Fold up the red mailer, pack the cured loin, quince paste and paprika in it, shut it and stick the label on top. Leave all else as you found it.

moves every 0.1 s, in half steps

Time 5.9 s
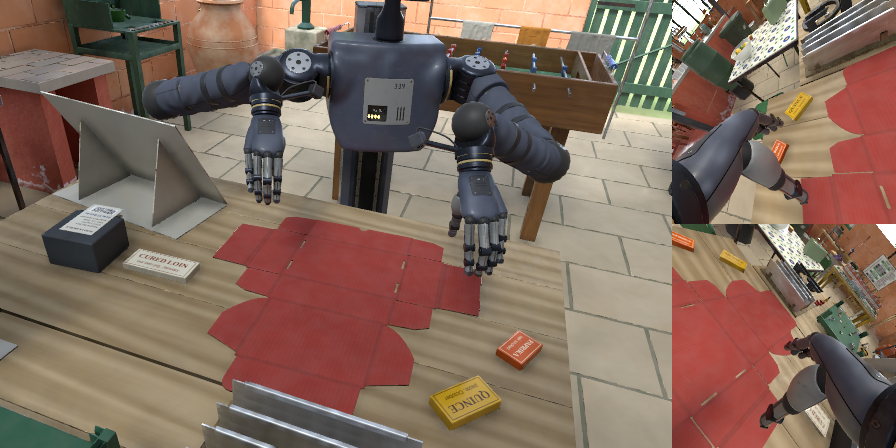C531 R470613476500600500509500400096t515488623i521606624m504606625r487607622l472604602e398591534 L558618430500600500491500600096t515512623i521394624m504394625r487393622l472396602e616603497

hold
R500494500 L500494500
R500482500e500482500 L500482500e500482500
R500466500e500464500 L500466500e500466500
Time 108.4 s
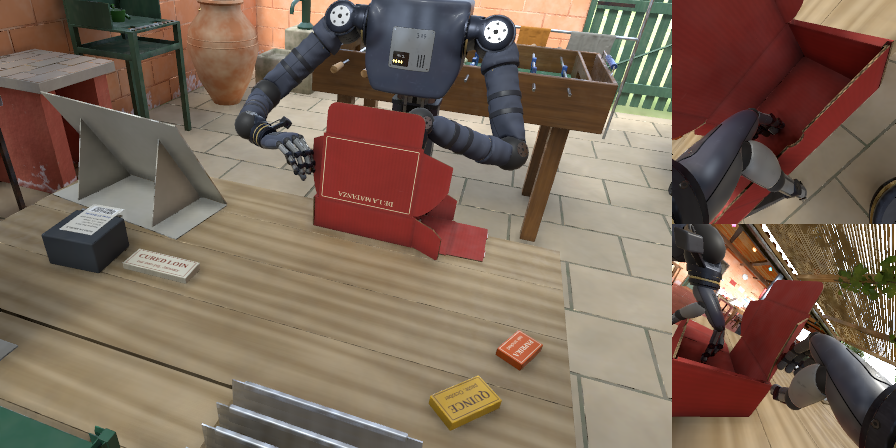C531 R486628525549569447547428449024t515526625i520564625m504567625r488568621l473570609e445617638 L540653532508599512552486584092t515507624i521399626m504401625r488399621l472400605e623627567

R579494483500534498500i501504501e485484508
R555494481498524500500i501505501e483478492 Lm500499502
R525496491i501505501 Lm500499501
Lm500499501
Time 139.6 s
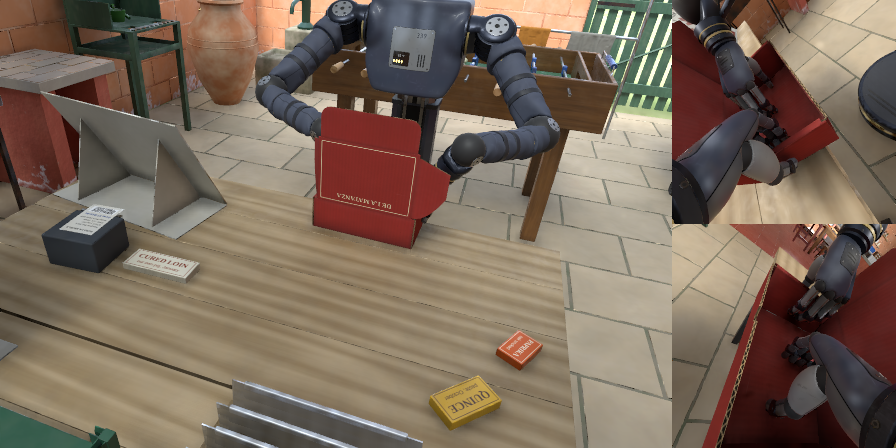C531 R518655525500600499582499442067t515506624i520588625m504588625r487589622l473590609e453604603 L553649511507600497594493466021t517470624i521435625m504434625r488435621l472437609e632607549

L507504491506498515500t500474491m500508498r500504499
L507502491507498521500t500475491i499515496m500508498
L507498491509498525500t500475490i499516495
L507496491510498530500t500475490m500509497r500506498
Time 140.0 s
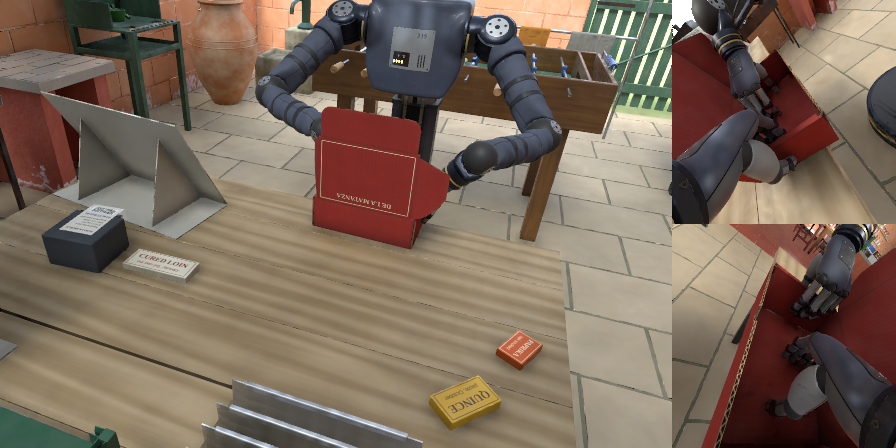C531 R518655525500600499582499442067t515505624i520588625m504588625r487589622l473590609e453604603 L554649510495600502594505466018t517467623i521435625m504434625r487435622l472437609e635609552

L505496493510498531500i499517494m501509496l501502500
L505496495510498531500t501476490i499517494m501510496r501506498l501503499
L503494494510498531500
L500494496507498525500
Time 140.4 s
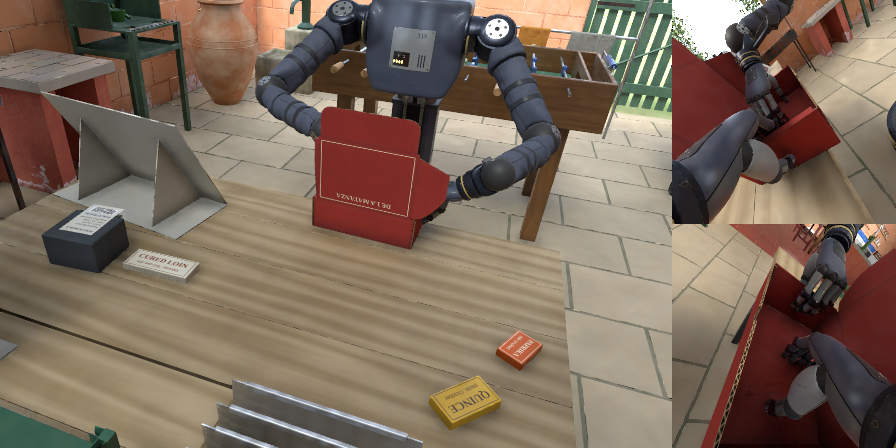C531 R518655524500600499582499442067t515505624i520587625m504587625r487589622l473590609e453604603 L555649510474596510590528468010t516465622i521440624m505439624r488438621l472437609e636613555

L498494498504500515500t500477491i500510496m500504499r500501500l501504499
Lt501477491
hold
Lm500503499r500501500
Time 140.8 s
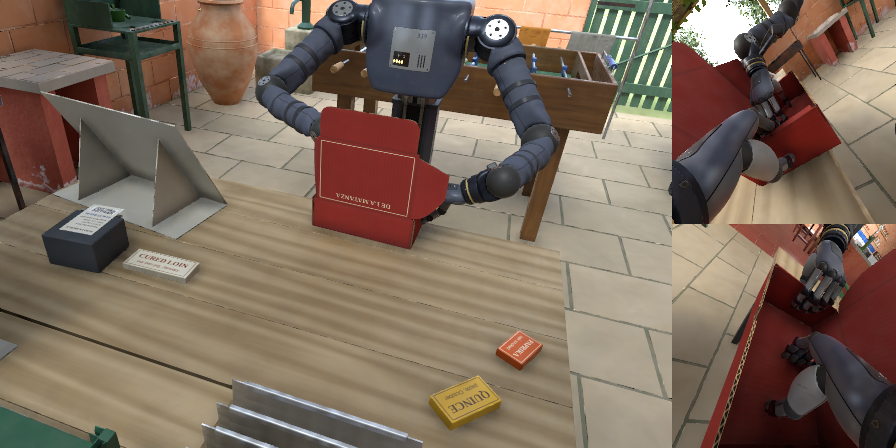C531 R518655524500600499582499442067t515505624i520587625m504587625r487589622l473590609e453604603 L555649510466593513588536468006t516463623i521443623m505442623r488440620l472437609e636614556

L494494497498498498500t500477490
L494496499494498485500
L492496499489498474500r500501500
L492496499491498477500t500476490i499511497m500505498
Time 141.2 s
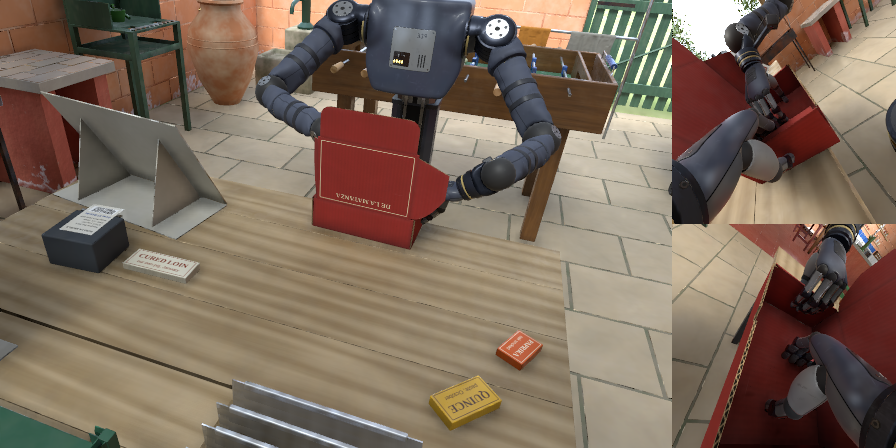C531 R518655524500600499582499442067t515505624i520587625m504587625r487589622l473590609e453604603 L555649510477597509591525467005t516463623i521443623m505442623r488440620l473438609e636612554

L494498499492498481500r500502500l500503500
L494498501492498483500m500506498
L494500501493500479500t501475490i500512496m500507498
L492502501491500473500t501475489i500512495r500502499l500503499
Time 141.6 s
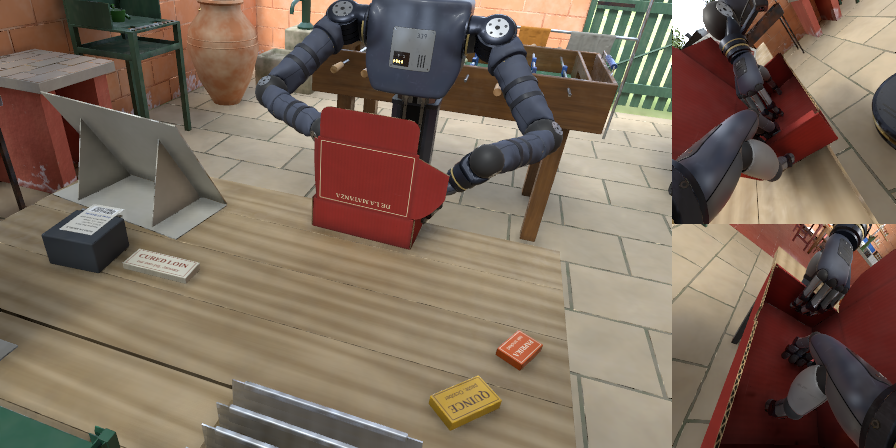C531 R518655524500600499582499442067t515505624i520587625m504587625r487589622l473590609e453604603 L554649510492600503594509466004t516463623i521444624m504443624r488441621l472440609e635609552

L492504501488498466500t501474489
L492506501486500464500t501473488i499512495m500507497l500501500e479474475
L494506499490500469500
L498504498494500481500
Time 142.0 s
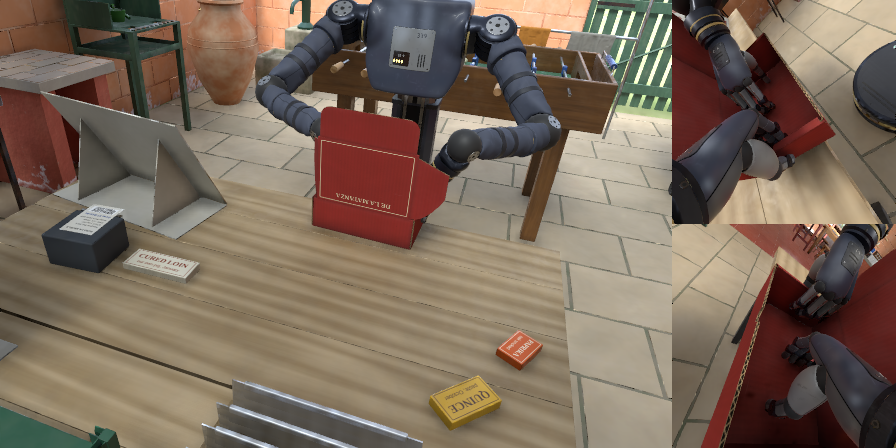C531 R518655524500600499582499442067t515505624i520587625m504587625r487589622l473590609e453604603 L554649510516598494593483467004t516463624i521445624m504444623r488442620l472442609e630604547

hold
hold
R499508508502508500500
R499498512502518500500
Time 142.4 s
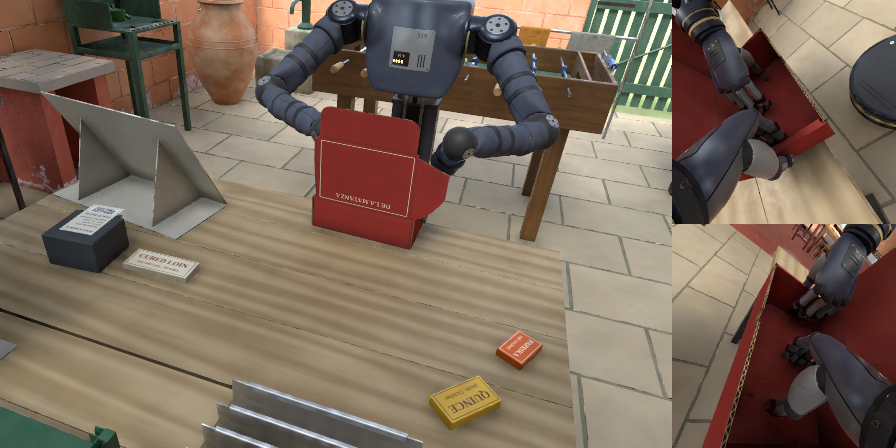C531 R518655525500600499580500440067t515506624i520588625m504588625r487589622l473590609e453604603 L554649510519598493592480467004t516464624i521445624m504444623r488443620l472442609e630604547

R501488512502522500500 L500504498
R501480506500520500500t500499500i501500500 L500504496500498500500
R499486496500512500500i500501500m500501500 L497504490500496500500
R496496487 L494504481500494498500t501472487i499510496
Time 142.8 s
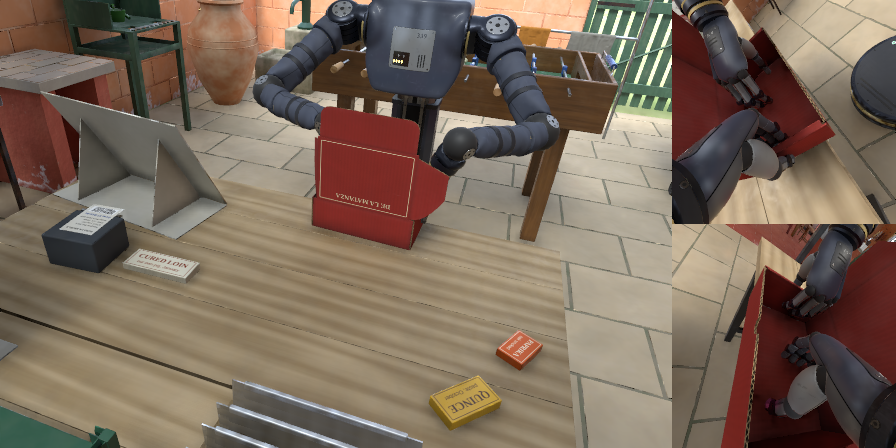C531 R518652526500600500571500430067t515506624i521588625m504588625r487589622l473590609e451604605 L554649509518598493593480468004t515464624i521445624m504444623r488442620l472442609e629604546

R491500473500506500500 L492504471
R487500462500510500500 L488504464
R487500460500512500500 L487504462
R487500460500514500500 L487504462
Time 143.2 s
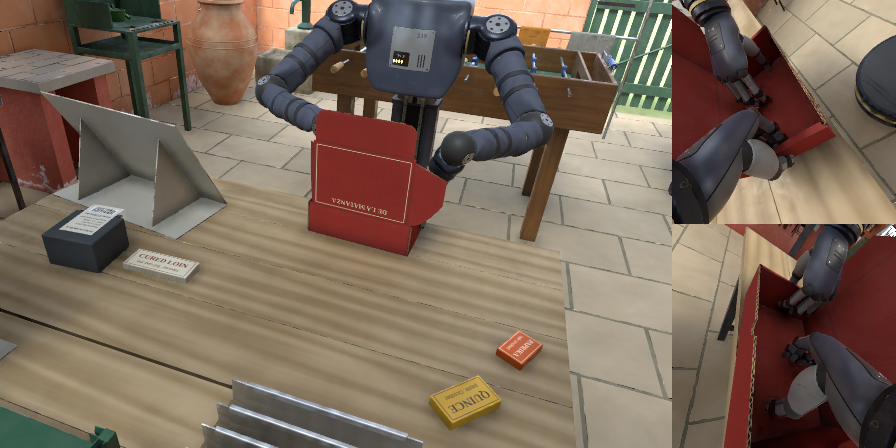C531 R515652519500600500567500425068t515506624i521588625m504588625r487589622l473590609e454603602 L551649502519598494593480470004t515464624i520445624m504444623r488442620l472442609e623602544

R485500460500514500500 L487504462500498500500
R488502464500512500500 L486504464
R491510475498508500500 L493504477
R496518487e505500495
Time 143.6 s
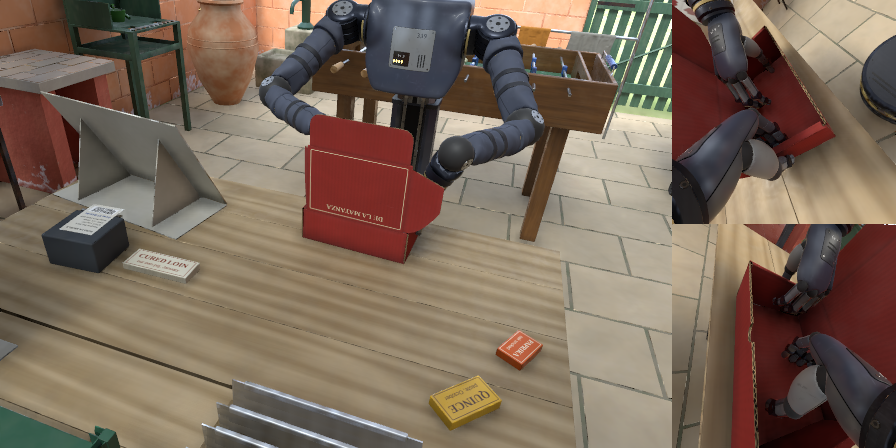C531 R513653512500600500560500420068t515506624i521588625m504588625r487589622l473590609e457603599 L549649495519598494593480470004t515464624i520445624m504444623r488442620l472442609e617600542

R497524494 L500504498
R499522494
R498516498 Li500509497
hold
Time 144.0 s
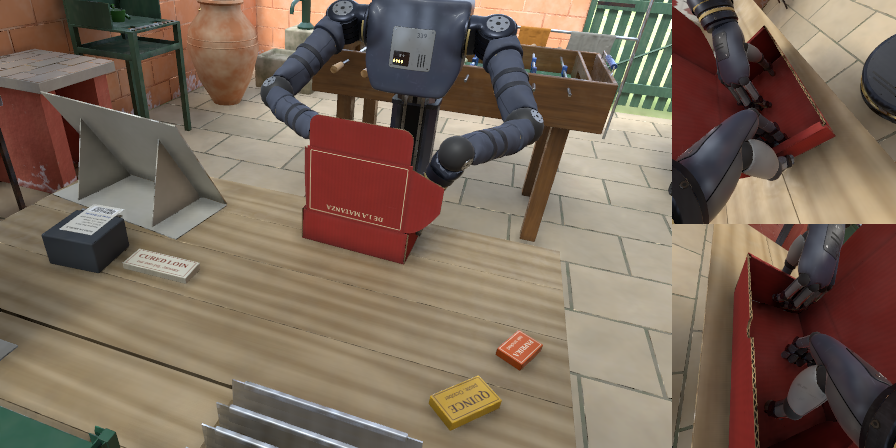C531 R512655510500600499560499420069t516503624i521588625m504588625r487589622l473590609e458603598 L549649495519598494593480470004t514464624i520445624m504444623r488442620l472442609e617600542

Rt499503501m500501501
hold
Rt499504501 Lt501478491i500507498m500505498
Rm500501501 Lt500492497i500502499m500502499
Rt498504500 Lt500501500i500499500m500499500r500499500l500499500
Rt498505500 Lt500502500i500498500m500498500r500498500l500498500
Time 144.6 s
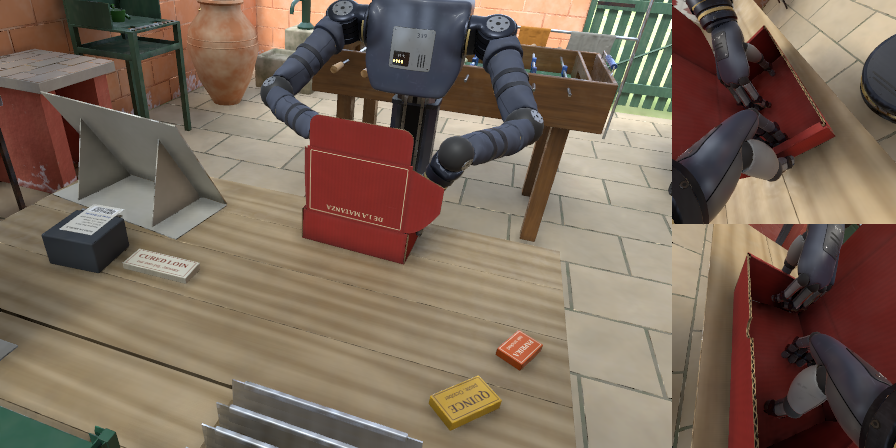C531 R512655510500600499560499420069t516504625i521588625m504587625r487589622l473590609e458603598 L549649495519598494593480470007t514465624i520444624m504443623r488442620l472442609e617600542

Lt500503500i500497500m500496500r500496500l500496500
R498518502502500500500m500502501 Lt500504500i500496500m500496500r500495500l500495500
Rt498506500 Lt500505500i500493500m500494501r500496501l500493500
Lt501504500i500494501m500496502
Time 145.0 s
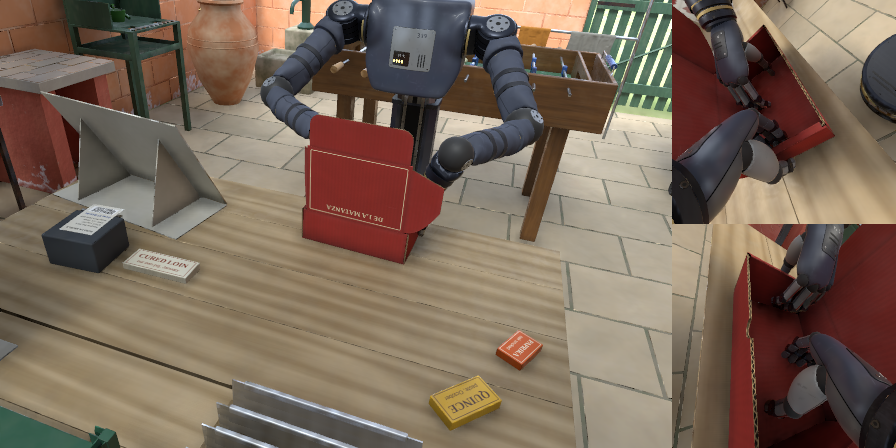C531 R512655510500600499559499420069t516504624i521588625m504588625r487589622l473590609e458603598 L549649495519598494593480470017t514470624i520438624m504437624r488437621l472435609e617600542

Rt498506500 L498498498500502502500t501504500i501494501m500495502r500496501l500494500
Rt497507500 L500474496504504513500t501509500i501491501m500491501r500490501l500490500
L504450497507506521500t500508500
Rm500502501 L509434495i500494500
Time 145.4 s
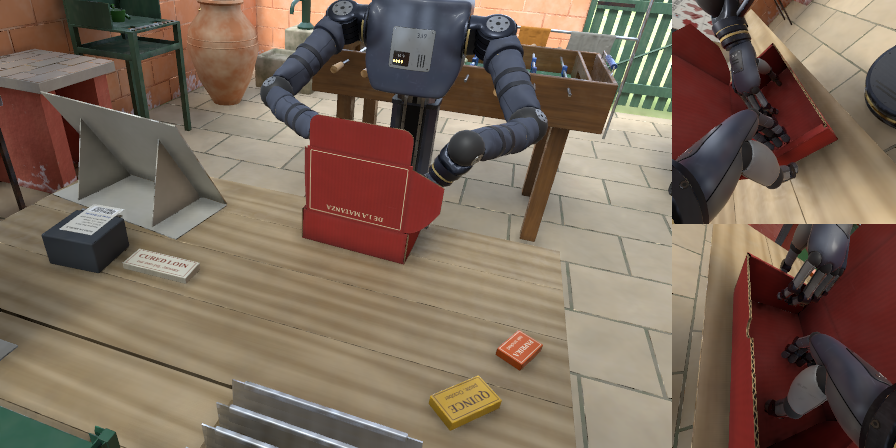C531 R512655510500600499559499420068t515504624i521588625m504588625r487589622l473590609e458603598 L549642495509599496594490467035t515478624i521429625m504428625r488427622l472425609e619599542

Rt497507500 L515432496500502500500
L521444496499500494500
Rt498507500m500503501 L529468497499500494500
L520500498500500496500
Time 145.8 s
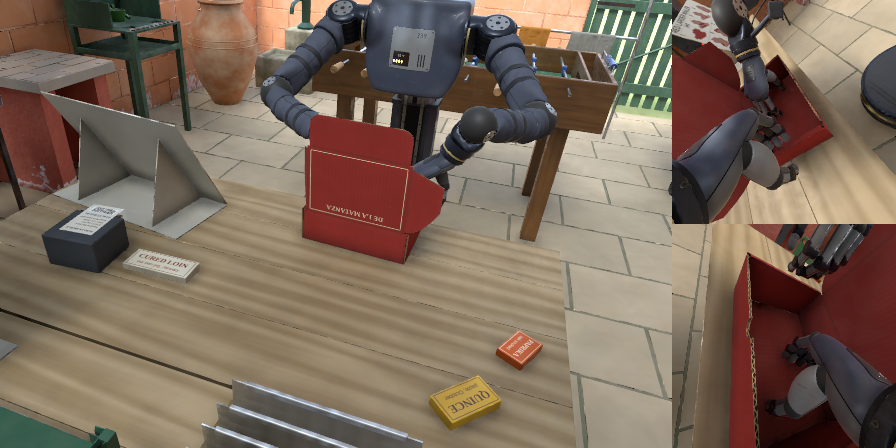C531 R512655510500600499559499419068t515505624i521588625m504588625r487589622l473590609e458603598 L554631495512599495593487467037t515479624i521427625m504427625r488426622l472424609e623595540

L506524497
L499530496
L499524496
L500522496m500498501
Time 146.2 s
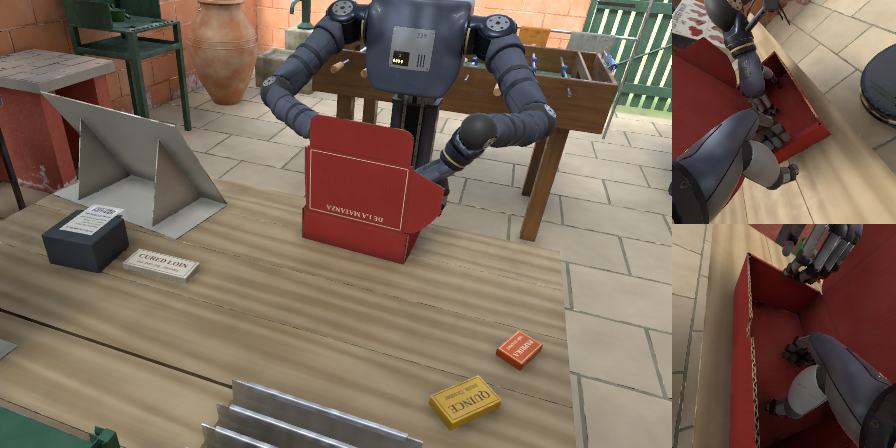C531 R512655511500600499559499419067t514507624i521588625m504589625r487589622l473590609e458603598 L554635495512599495593487467036t515479624i521427625m504430623r488426622l472424609e623596541

L502526496
Rm499502501 Lm500495503
L505518495
Rt499504500 L507490495m500493504
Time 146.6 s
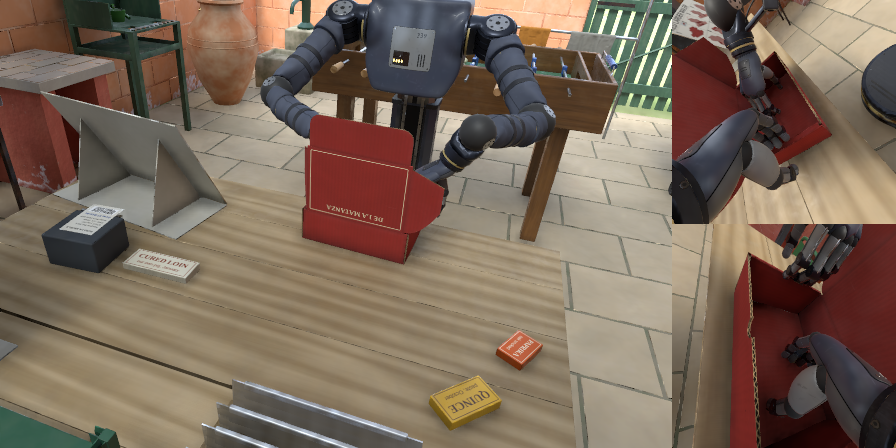C531 R512655511500600499559499420067t514507624i521588625m504589625r487589622l473590609e458603598 L554635495511599495593488467035t515479624i521427625m504432622r488426622l472424609e623596541

R498518498 L507464495m499492505
Rm500502501 L500466496
Rt500504501m500503502 L498486498m500501500
L498498498
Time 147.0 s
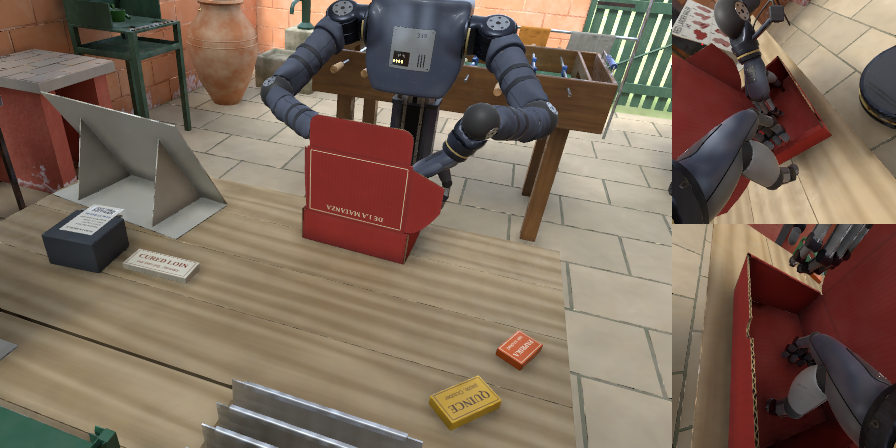C531 R512655510500600499560499420066t514506624i521588625m504587626r487589622l473590609e458603598 L555630495513599495593486467038t515479624i521427625m504425626r488426622l472424609e623594540

hold
Lm500501499
Rm499504501
Rt500504500 L499504496
Rm499505501
hold
Rt501503499m499505500
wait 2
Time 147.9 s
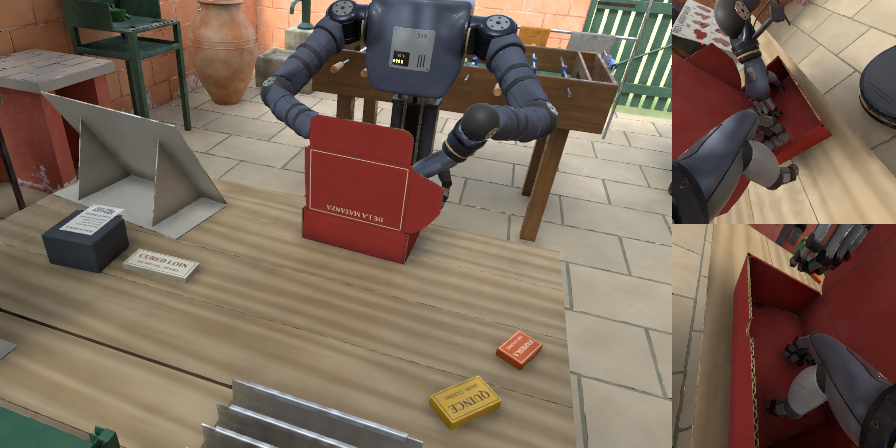C531 R512655510500600499560499420067t515506624i521588625m504588625r487589622l473590609e458603598 L555630495513599495593486467038t515480624i521427625m504427625r488426622l472424609e623594540

Rm499505501 L514498482505498511500t500495500i500505500m500505500r500505500l500506500
Rt501502501 L530496467507496523500
L537496462508494529500i500505500m500505500r500505500
L537496464508496529500i500501500m500501500
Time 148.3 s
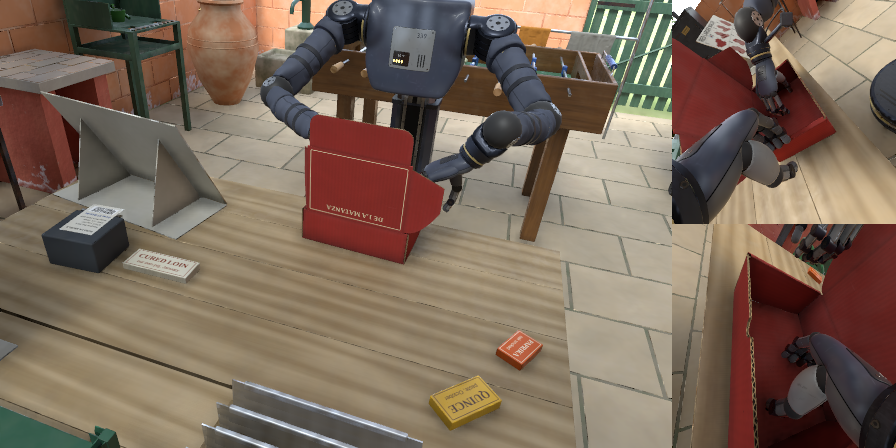C531 R512655510500600499560499420067t515506624i521588625m504588625r487589622l473590609e458603598 L559628490499600500595501469028t515475624i521432625m504431625r488431622l472430609e626595541

L537496464509496527500t501492498i500504499m500502499
L533496464509494527500t500499500i500501500m500501500
L530496465509494527500t500495499i500503499m500502499
L526498465507492525500t500501500i500499500m500500501
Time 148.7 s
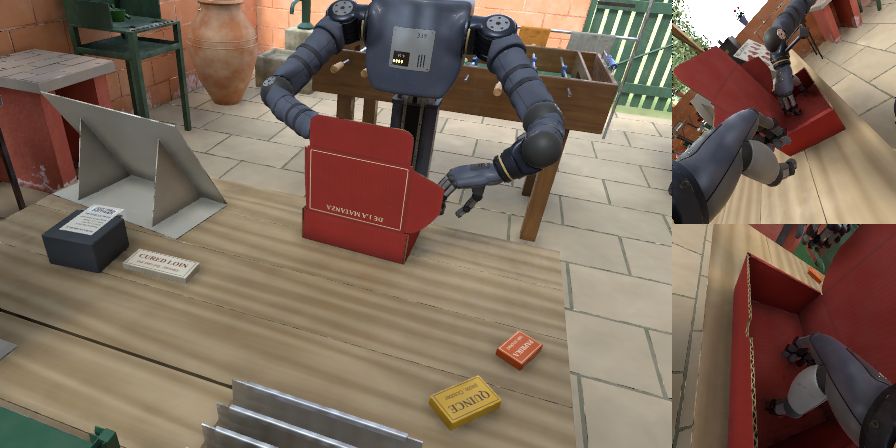C531 R512655510500600499560499420067t515506624i521588625m504588625r487589622l473590609e458603598 L565627484480598505594521473023t515471623i521434625m504433625r488432622l472430609e628595541

Rt501501500 L517500464505486525500t500502501
L506502465503482523500i500498501
L502504464502480520500
L498504464502478520500
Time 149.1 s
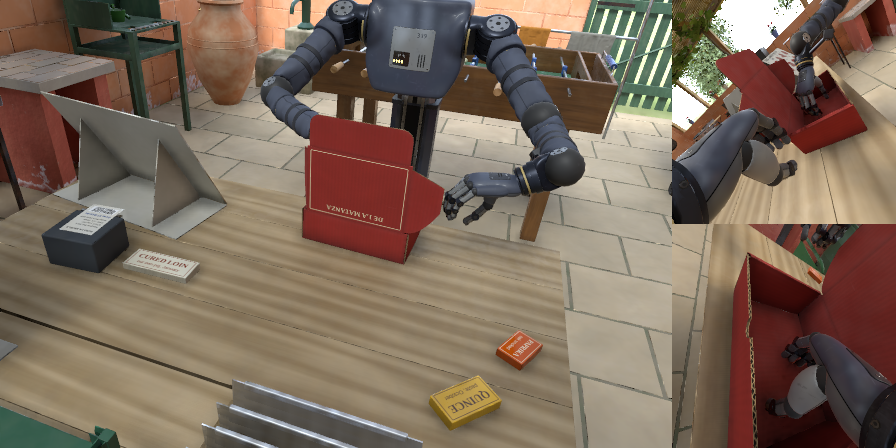C531 R512655510500600499560499420067t515506624i521588625m504588625r487589622l473590609e458603598 L568626475459591504590541486026t515473624i521433625m504433626r488432622l472430609e627595541

L496504465502478520500
L496504465500476520500
L496504465500476520500
Rt501501501 L494506465502478520500
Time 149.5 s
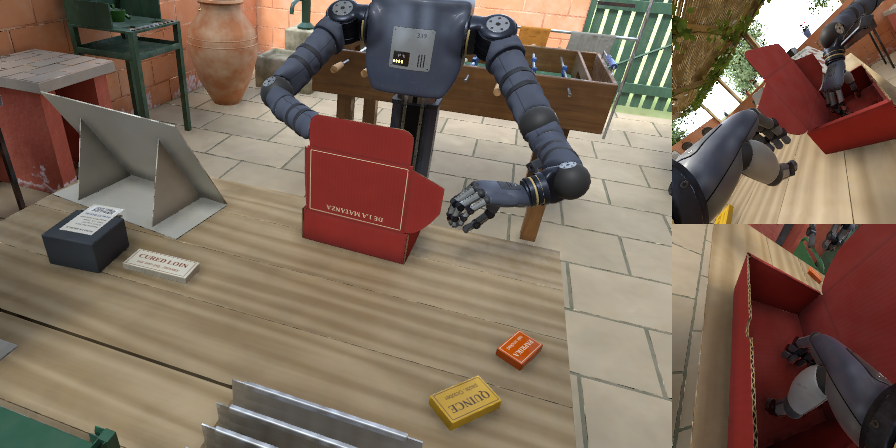C531 R512655510500600499560499420067t515506624i521588625m504588625r487589622l473590609e458603598 L567626468445584496584555502026t515474625i521433626m504433626r488432622l472430609e626598543

L488506468502480520500e493510505
L481506473500482520500
L470506484498488518500
Rt501500500 L455506492498494516500
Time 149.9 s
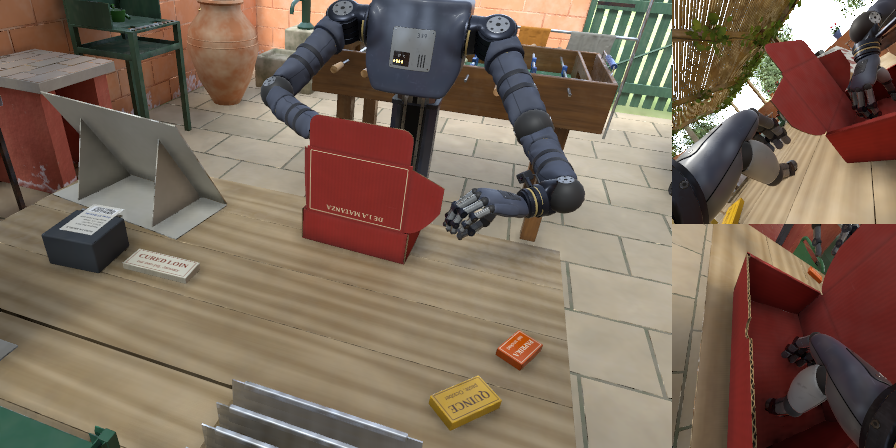C531 R512655510500600499560500420067t515506625i521588625m504588625r487589622l473590609e458603598 L562627462434574489573567512026t515474625i521433626m504433626r488432622l472430609e623601544

L444508499498498514500
L443506505499502512500
L474504515499510508500
L509502525500516502500
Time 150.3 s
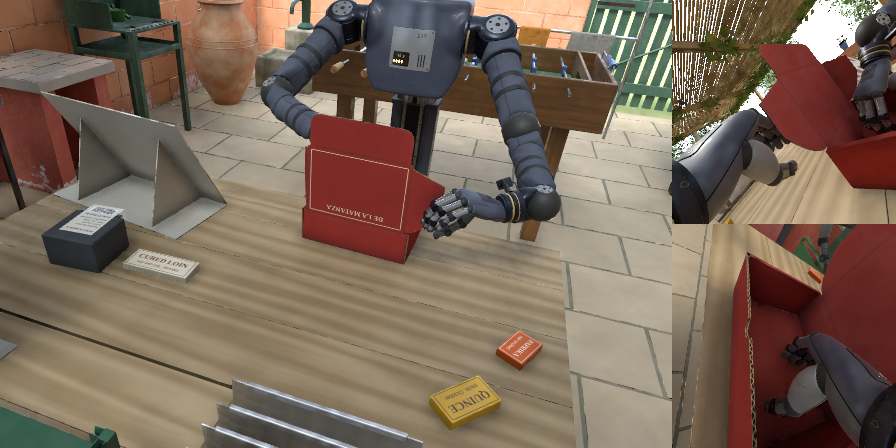C531 R512655510500600499560499420067t515506625i521588625m504589625r487589622l473590609e458603598 L552627464427568490567573509026t515474625i521433626m504433626r488432622l472430609e617603544

L526502531500520500500
Rt500500499 L526504533500520500500
L515506542500510500500
L503508555500498500500
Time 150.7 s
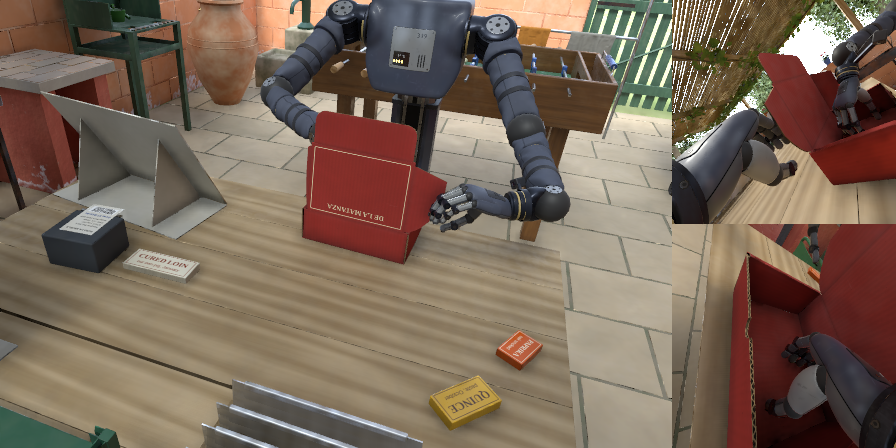C531 R512655510500600499560499420068t515505624i521588625m504588625r487589622l473590609e458603598 L557628473427568498568573501026t515474625i521433625m504433626r488432622l472430609e622606546

L495508560500490500500e564566566
L475504559500480500500e560560572
L455500557502470500500
Rt501501501 L436496545502466500500
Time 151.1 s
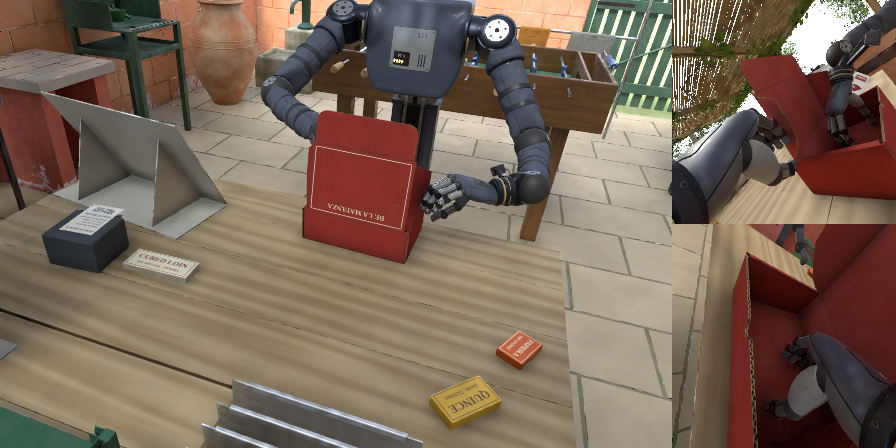C531 R512655510500600499560499420068t515505624i521588625m504588625r487589622l473590609e458603598 L553628485429569487568572512025t515474625i520434625m504433626r488432622l472430609e635620562

L434492528500468502500i501498500
Rt501501501 L456496513500482502500
L494498499500496498500i501497500
L543494491503508488500i500499500m500498500
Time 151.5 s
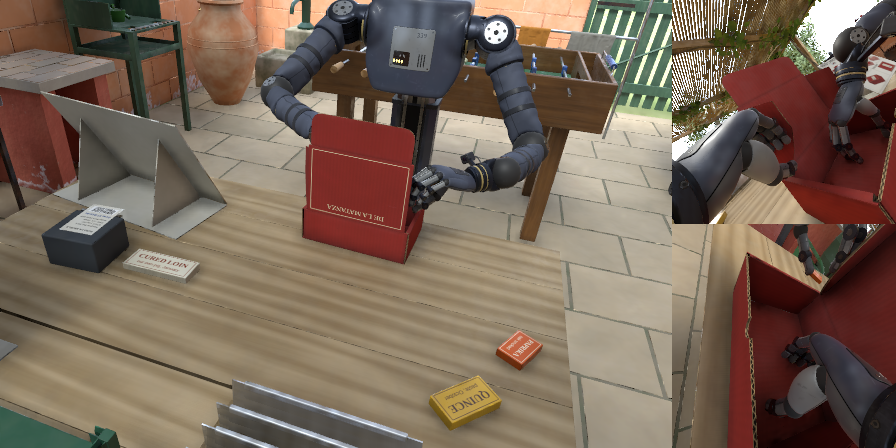C531 R512655510500600499560499420068t515506624i521588625m504589625r487589622l473590609e458603598 L545627489431569477566572522025t515474625i521433625m504434625r488432622l472430609e637623567

L579488494507514479500
L578482524507518473500
R498508504m500503501 L551480557508518469500
R499472508502504500500 L515480572506518468500
